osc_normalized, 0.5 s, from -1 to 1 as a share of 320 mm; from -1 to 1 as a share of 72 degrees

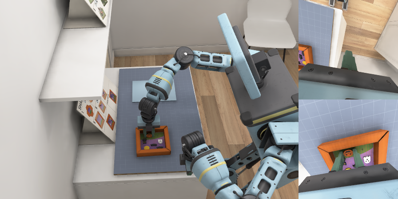R 576 -47 32, 0 0 -100, -100 -3 0, 29. L 412 254 134, 0 0 -100, 0 100 0, 0. Base. Camera 580 979 1279, -1 -72 -70, -100 3 -2

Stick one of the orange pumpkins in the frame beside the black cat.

[-0.001, 0.001, -0.015, 0.000, 0.000, 0.000, 0.30, 0.000, 0.000, 0.000, 0.000, 0.000, 0.000, 1.00, 0.000, 0.000, 0.000]
